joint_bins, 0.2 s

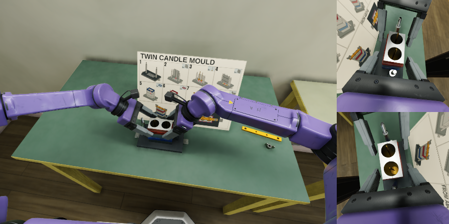R joints 74 37 95 110 66 68 -34, 453 23 953, 5 54 -84, 100 -9 0, 74. L joints 104 54 55 108 134 46 -91, 459 91 954, -7 -75 -66, -100 9 0, 74. Torso joints 786. Base. Camera 126 5 1493, 59 3 -80, 6 -100 0

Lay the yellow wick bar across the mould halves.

128 127 128 127 128 128 127 201 127 128 128 127 128 129 127 201 128 128 128 128
